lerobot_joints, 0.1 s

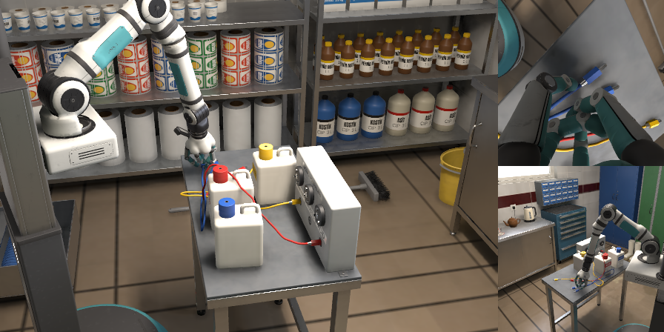R joints -8 49 116 81 13 -45, 535 126 37, 18 25 -95, 90 -44 5, 24, tips 0 -22 146, -15 3 116, 13 18 146, -10 13 147, 21 8 90. Torso joints 788. Base. Camera -238 -1560 1071, 43 75 -49, 87 -50 -1
{"j1.pos": -8.3, "j2.pos": 48.9, "j3.pos": 116.2, "j4.pos": 80.7, "j5.pos": 13.0, "j6.pos": -45.4, "grip.pos": 15, "thumb_x.pos": 0.0, "thumb_y.pos": -21.8, "thumb_z.pos": 146.3, "index_x.pos": -15.4, "index_y.pos": 3.4, "index_z.pos": 115.9, "middle_x.pos": 13.3, "middle_y.pos": 18.0, "middle_z.pos": 146.3, "ring_x.pos": -9.9, "ring_y.pos": 13.1, "ring_z.pos": 146.6, "little_x.pos": 20.7, "little_y.pos": 7.6, "little_z.pos": 89.8, "t1.pos": 788.0, "forward.pos": 0.0, "left.pos": 0.0, "turn_left.pos": 0.0}

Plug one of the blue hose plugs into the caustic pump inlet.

{"j1.pos": -8.4, "j2.pos": 50.9, "j3.pos": 114.9, "j4.pos": 83.6, "j5.pos": 13.3, "j6.pos": -48.1, "grip.pos": 15, "thumb_x.pos": 0.0, "thumb_y.pos": -22.5, "thumb_z.pos": 146.2, "index_x.pos": -17.6, "index_y.pos": 6.3, "index_z.pos": 112.1, "middle_x.pos": 13.3, "middle_y.pos": 17.8, "middle_z.pos": 146.3, "ring_x.pos": -9.8, "ring_y.pos": 13.1, "ring_z.pos": 146.6, "little_x.pos": 19.9, "little_y.pos": 6.7, "little_z.pos": 93.2, "t1.pos": 788.0, "forward.pos": 0.0, "left.pos": 0.0, "turn_left.pos": 0.0}
